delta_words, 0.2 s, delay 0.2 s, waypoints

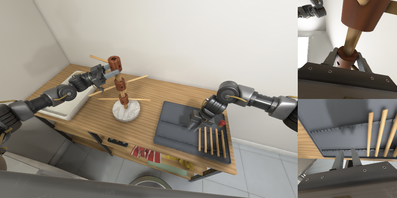R 250 627 303, -27 96 -10, 94 24 -23, 24. L -165 352 499, 93 -28 23, -24 -1 97, 57. Base. Camera 727, 0 77 64, 100 0 0

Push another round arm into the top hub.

R right 57 down 31 near 46 tipnear 6 cw 2 tipright 9 L left 1 down 5 away 1 tipnear 1 tipleft 1 close 10
